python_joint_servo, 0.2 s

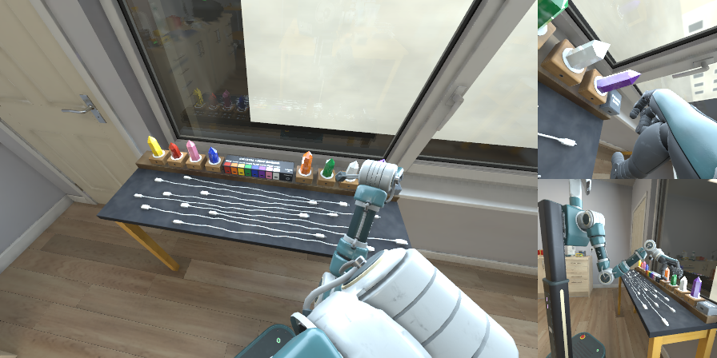R joints 5 10 59 120 -21 -83 -15, 231 -610 175, -34 -34 -88, 51 -85 13, 36, tips 16 10 117, 16 80 112, 6 43 75, -10 40 66, -21 39 60. Torso joints 774. Base. Head -35 48. Camera 116 -50 694, 55 -38 -75, -57 -82 0
arm.servo_j([0.089, 0.170, 1.028, 2.097, -0.374, -1.454, -0.260])
arm.gripper.move(0.036)
arm.move_thumb(0.016, 0.010, 0.117)
arm.move_index(0.016, 0.080, 0.112)
arm.move_middle(0.006, 0.043, 0.075)
arm.move_ring(-0.010, 0.040, 0.066)
arm.move_little(-0.021, 0.039, 0.060)
torso.move(0.774)
base.move(0.000, 0.000, 0.000)
head.move(-0.608, 0.839)

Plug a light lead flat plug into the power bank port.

arm.servo_j([0.144, 0.099, 1.030, 2.074, -0.466, -1.387, -0.114])
arm.gripper.move(0.023)
arm.move_thumb(0.017, 0.020, 0.106)
arm.move_index(0.018, 0.070, 0.108)
arm.move_ring(-0.010, 0.041, 0.067)
